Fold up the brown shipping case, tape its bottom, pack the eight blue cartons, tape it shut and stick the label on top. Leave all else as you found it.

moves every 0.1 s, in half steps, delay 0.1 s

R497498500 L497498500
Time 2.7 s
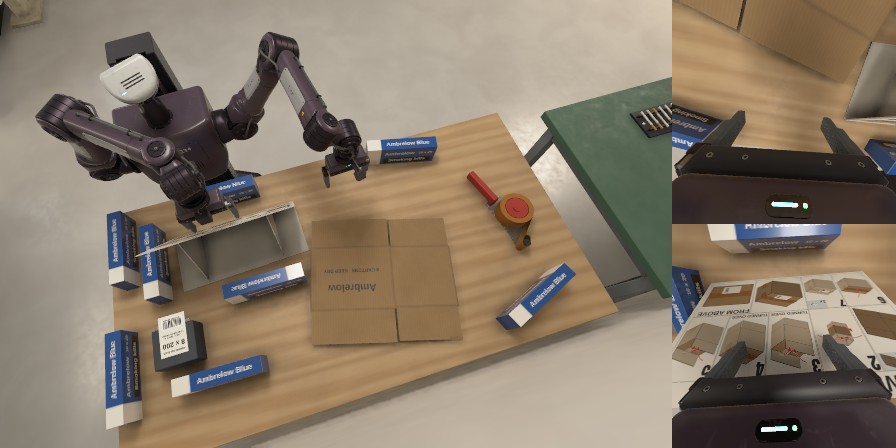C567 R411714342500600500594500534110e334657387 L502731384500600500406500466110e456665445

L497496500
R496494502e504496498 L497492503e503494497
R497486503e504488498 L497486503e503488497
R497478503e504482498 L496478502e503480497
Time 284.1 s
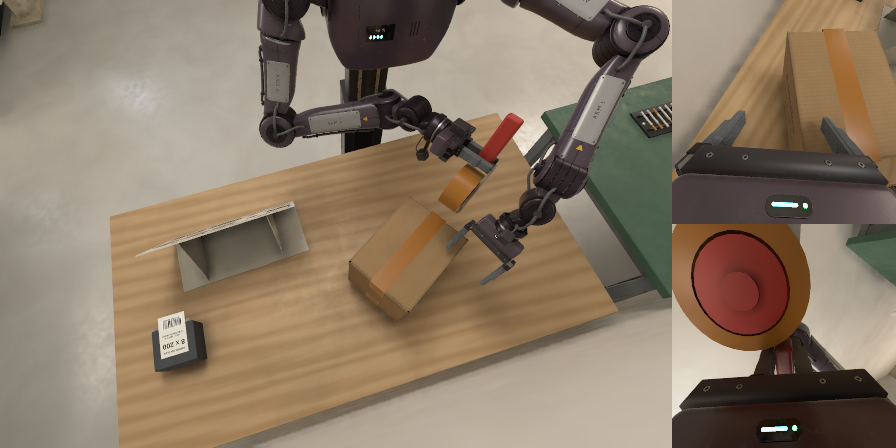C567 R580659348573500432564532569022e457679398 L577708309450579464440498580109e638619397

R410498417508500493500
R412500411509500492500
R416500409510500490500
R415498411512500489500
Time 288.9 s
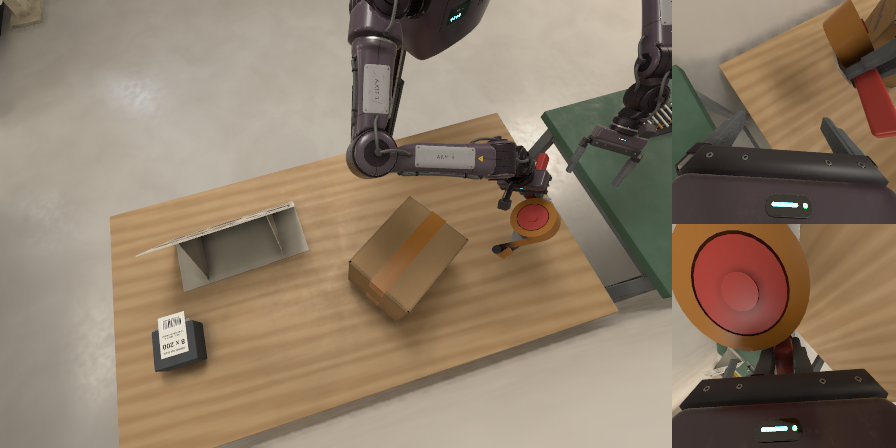C567 R633715360561579497427557537022e513646351 L670705368477579443407500538109e679617476

R482602567475424554500 L497498503
R481598565476424552500
R484588559477428548500
R485576550480438541500
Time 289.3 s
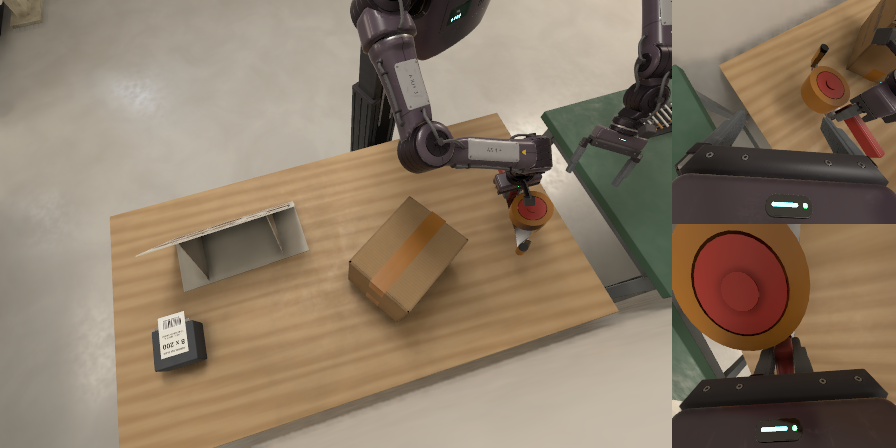C567 R629739374522597506405523478022e541645355 L670706368476579443407500538109e679617476

R488554537485454529500
R491536524488470518500
R492536509494484508500
R495542503
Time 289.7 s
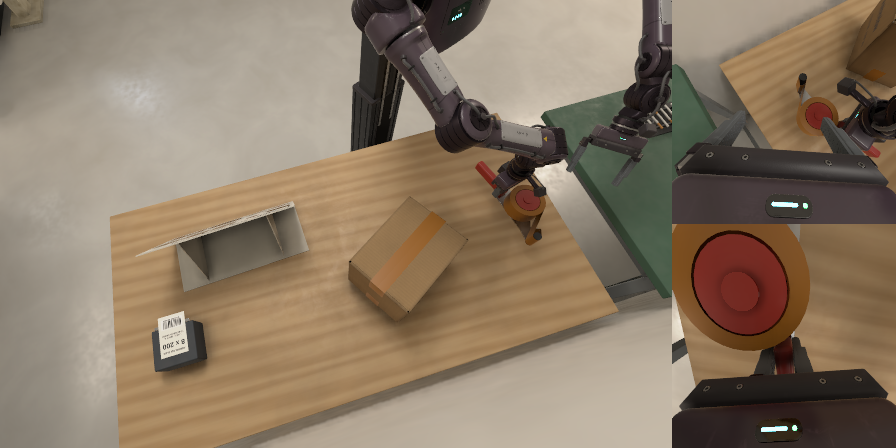C567 R628751381499600500415500448022e562647368 L670705368476579443407499538109e679617476

R497544500
R498540499
R499530502
R499520502
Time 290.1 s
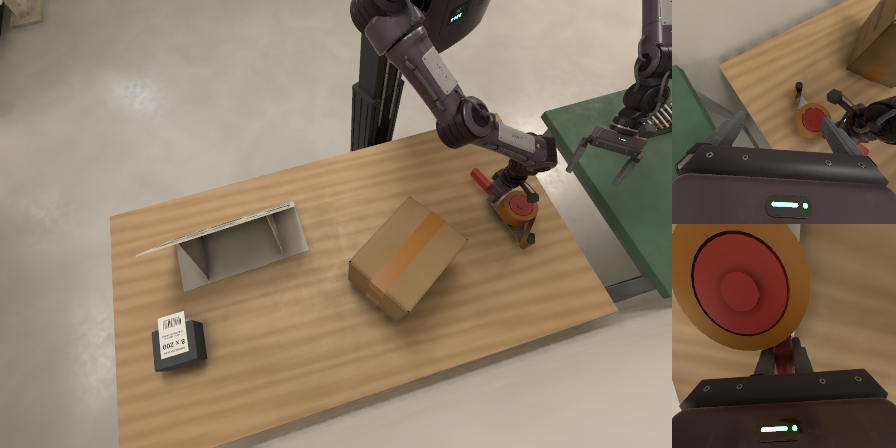C567 R627761381499600501415500447022e565651374 L670706368476579443407500538109e679617476

R499514502
R496514499498500499538
R497508500
R497500500
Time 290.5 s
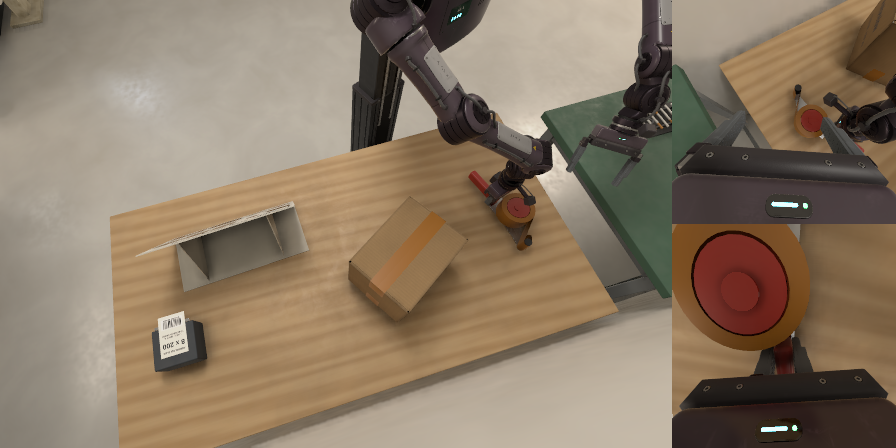C567 R628765381499600500415500447022e566653378 L670705368476579443407500538109e679617476

hold
hold
hold
hold
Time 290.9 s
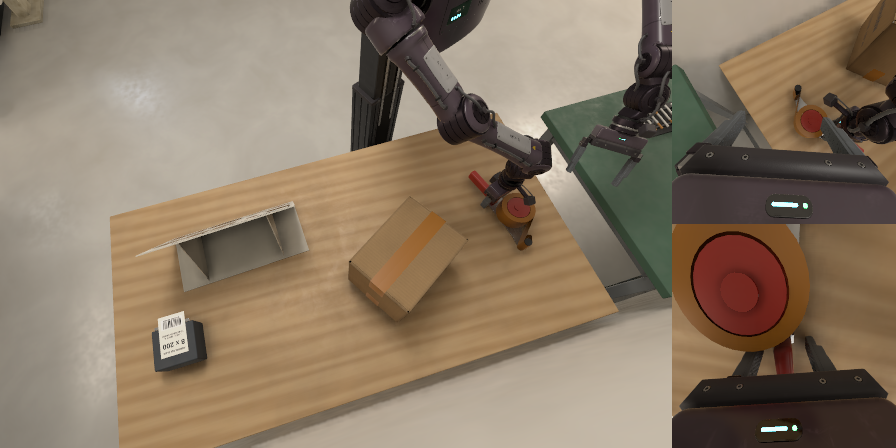C567 R628765381500600500415500447060e566653378 L670706368476579443407500538109e679617476

hold
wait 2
R492496504
hold
hold
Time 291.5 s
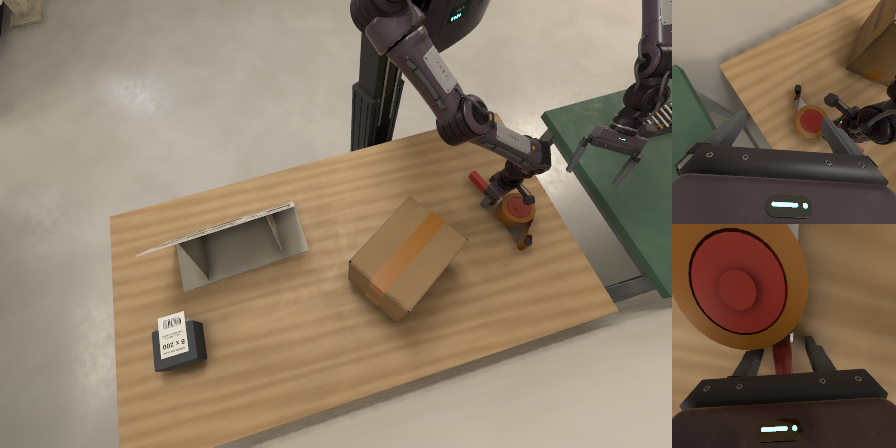C567 R627765381500600500415500447060e566653377 L670706368476579443407500538109e679617476

R497492503
R497468503
R496440499
R491414492498500499500
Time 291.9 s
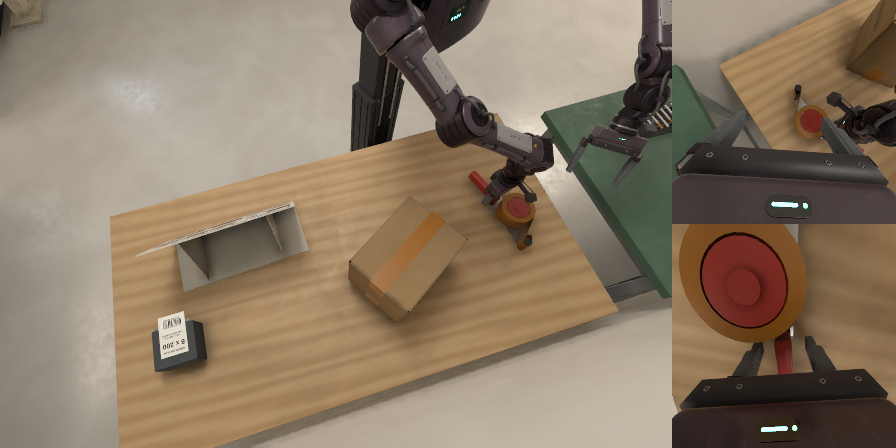C567 R627761381500600500415500447060e565652375 L670705368476579443407500538109e679617476

R484400487496500499500
R468396469491500498500
R451398453487500497500
R442402441485500496500e441440437
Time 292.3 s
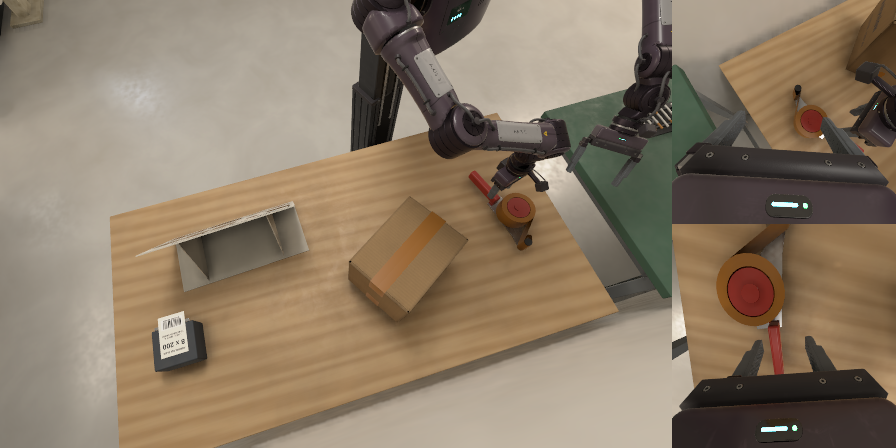C567 R623739376502600495415499447060e557643362 L670706368476579443407499538109e679617476

R440404434484500495500e444422442
R437406431484500495500e448404450
R436404433483500496500e446396459
R436404433481500495500e444392470
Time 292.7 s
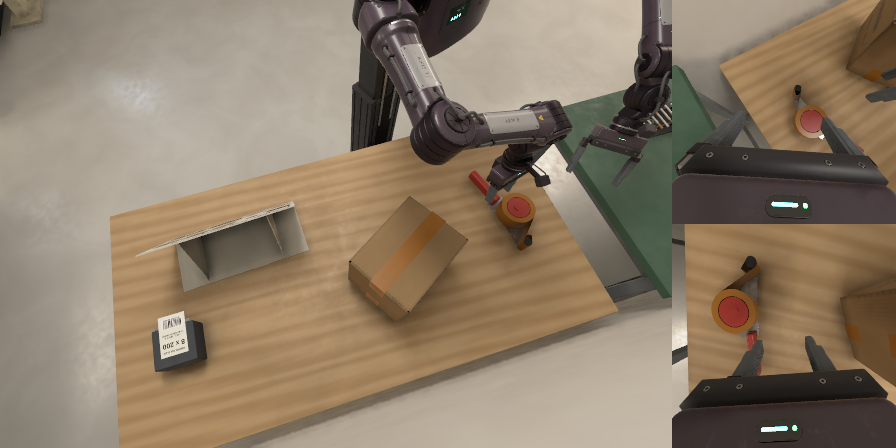C567 R610718362507598482415496447060e544626349 L670705368476579443407500538109e679617476

R435406435481502495500e437404480
R436406433483502496500e429412489
R436404433483500496500e421424496
R436404433481500495500e415434503
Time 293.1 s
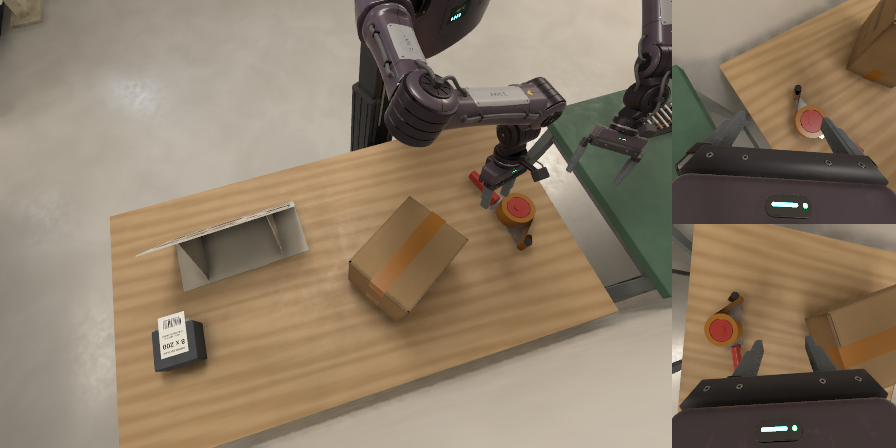C567 R597697347511594468415492449060e529605344 L670706368476579443407500538109e679617476

R436404433481500495500e413438512
R437404434484500495500e411454518
R439404435484500495500
R441408437481500495500
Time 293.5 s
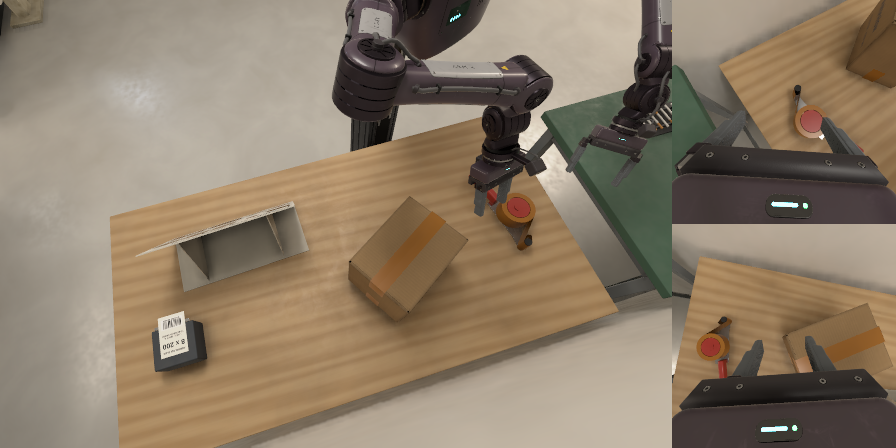C567 R583676332515589456414490449060e508592346 L670705368476579443407500538109e679617476

R445414440483500496500e420490526
R457432455487500497500e444486524
R471454472490502497500e463492517
R486476486
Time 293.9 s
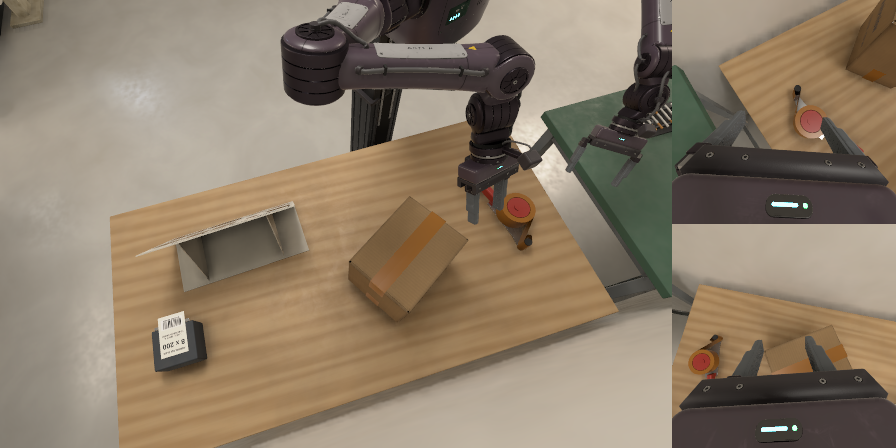C567 R572659321518583447414487451060e489589352 L669705368477579443407500538109e679617476

hold
hold
hold
hold
